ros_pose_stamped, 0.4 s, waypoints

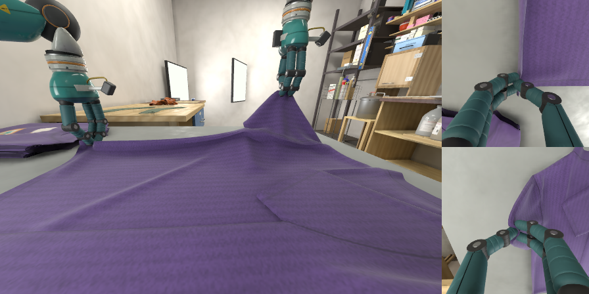R 609 -173 156, 0 0 -100, -100 -1 0, 0, tips 0 -5 142, 12 7 144, -12 7 144. L 537 319 45, 0 0 -100, -100 -1 0, 0, tips 0 5 145, 12 -2 147, -12 -3 146. Base. Head 0 20. Camera 189 0 150, 94 0 -34, 0 -100 0
right_pose: {position: {x: 0.6086, y: -0.1731, z: 0.1559}, orientation: {x: 0.711, y: -0.703, z: 0.003, w: 0.001}}
right_gripper: {position: 0.0000}
right_thumb: {thumb_x: 0.0000, thumb_y: -0.0046, thumb_z: 0.1417}
right_index: {index_x: 0.0115, index_y: 0.0069, index_z: 0.1441}
right_middle: {middle_x: -0.0115, middle_y: 0.0072, middle_z: 0.1440}
left_pose: {position: {x: 0.5371, y: 0.3193, z: 0.0446}, orientation: {x: 0.710, y: -0.704, z: -0.001, w: 0.001}}
left_gripper: {position: 0.0000}
left_thumb: {thumb_x: 0.0000, thumb_y: 0.0055, thumb_z: 0.1446}
left_index: {index_x: 0.0115, index_y: -0.0021, index_z: 0.1468}
left_middle: {middle_x: -0.0115, middle_y: -0.0031, middle_z: 0.1459}
base: {forward: 0.0000, left: 0.0000, turn_left: 0.000}
head: {pan: -0.001, tilt: 0.349}

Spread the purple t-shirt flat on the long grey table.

right_pose: {position: {x: 0.5783, y: -0.1728, z: 0.1688}, orientation: {x: 0.711, y: -0.703, z: 0.002, w: 0.001}}
right_thumb: {thumb_x: 0.0000, thumb_y: 0.0177, thumb_z: 0.1268}
right_index: {index_x: 0.0115, index_y: -0.0131, index_z: 0.1333}
right_middle: {middle_x: -0.0115, middle_y: -0.0130, middle_z: 0.1332}
left_pose: {position: {x: 0.5241, y: 0.3192, z: 0.0620}, orientation: {x: 0.710, y: -0.704, z: -0.001, w: 0.000}}
left_thumb: {thumb_x: 0.0000, thumb_y: -0.0254, thumb_z: 0.1236}
left_index: {index_x: 0.0115, index_y: 0.0250, index_z: 0.1297}
left_middle: {middle_x: -0.0115, middle_y: 0.0206, middle_z: 0.1312}
head: {pan: 0.000, tilt: 0.349}
